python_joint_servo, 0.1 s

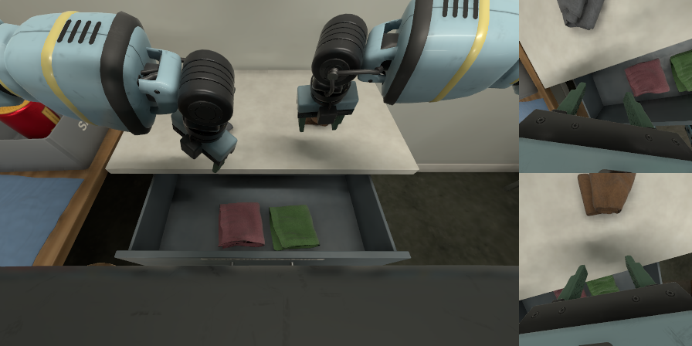R joints 132 30 -104 100 -98 82 -107, 561 -148 894, 25 -13 -96, -4 -99 13, 69. L joints 131 25 -103 114 84 -95 53, 467 127 891, 19 29 -94, -53 -77 -34, 69. Torso joints 361. Base. Head 0 58. Camera 199 0 1247, 53 0 -85, 0 -100 0
right.servo_j([2.296, 0.519, -1.819, 1.753, -1.718, 1.435, -1.871])
right.gripper.move(0.069)
left.servo_j([2.289, 0.440, -1.796, 1.984, 1.466, -1.654, 0.926])
left.gripper.move(0.069)
torso.move(0.361)
base.move(0.000, 0.000, 0.000)
head.move(-0.002, 1.011)

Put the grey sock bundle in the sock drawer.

left.servo_j([2.287, 0.436, -1.796, 1.970, 1.463, -1.651, 0.908])
left.gripper.move(0.072)
head.move(-0.002, 1.010)
